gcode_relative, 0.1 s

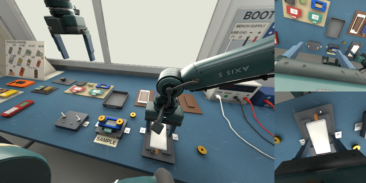R 333 -13 25, 0 0 -100, -2 100 0, 70. L 419 327 258, 0 0 -100, 0 -100 0, 110. Base. Head 13 35. Camera 115 21 348, 80 19 -57, 23 -97 0

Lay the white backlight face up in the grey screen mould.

T1 G91 G1 X9.7 Y0.3 Z12.5
